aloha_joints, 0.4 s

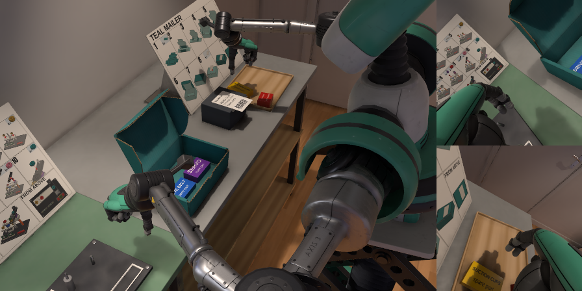R joints 84 47 -75 68 47 -109 121, 576 -444 855, 0 -1 -100, -29 -96 1, 70, tips 15 4 124, 24 89 126, 7 89 126, -10 40 66, -22 39 60. L joints 50 90 -46 123 72 -50 24, 475 315 885, -1 -1 -100, -97 26 0, 56, tips 15 -12 125, 23 -83 125, 6 -82 125, -9 -40 65, -22 -39 59. Torso joints 203. Base. Camera 12 793 1635, 36 -68 -64, -89 -46 -1
[0.869, 1.570, -0.810, 2.149, 1.264, -0.869, 0.427, 0.58, 0.015, -0.012, 0.125, 0.023, -0.083, 0.125, 0.006, -0.082, 0.125, -0.009, -0.040, 0.065, -0.022, -0.039, 0.059, 1.462, 0.828, -1.307, 1.181, 0.822, -1.908, 2.104, 0.73, 0.015, 0.004, 0.124, 0.024, 0.089, 0.126, 0.007, 0.089, 0.126, -0.010, 0.040, 0.066, -0.022, 0.039, 0.060, 0.203, 0.000, 0.000, 0.000]

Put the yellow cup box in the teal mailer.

[0.869, 1.573, -0.810, 2.152, 1.264, -0.867, 0.428, 0.58, 0.015, -0.012, 0.125, 0.023, -0.083, 0.126, 0.006, -0.082, 0.125, -0.009, -0.040, 0.065, -0.021, -0.039, 0.060, 1.375, 0.744, -1.301, 1.039, 0.803, -1.834, 2.179, 0.70, 0.015, 0.007, 0.124, 0.024, 0.088, 0.126, 0.007, 0.088, 0.125, -0.010, 0.040, 0.065, -0.021, 0.039, 0.059, 0.203, 0.000, 0.000, 0.000]
